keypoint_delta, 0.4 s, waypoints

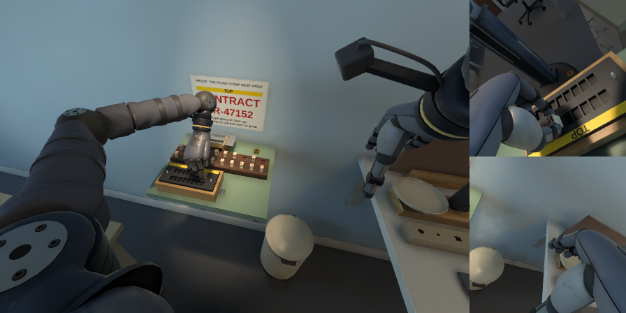R 227 223 217, 0 100 0, 52 0 85, 96, tips 15 -12 123, 21 106 124, 4 106 125, -13 107 122, -28 104 102. L -131 475 438, 0 100 -1, 23 1 97, 3, tips 16 -34 125, 16 -59 126, 7 -44 67, -10 -41 60, -21 -41 54. Camera 1352, 0 69 73, 100 0 0

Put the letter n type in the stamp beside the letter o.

R500500500 L500509500499500496501500505t500493498i501507498m500500500r500500500l501500500
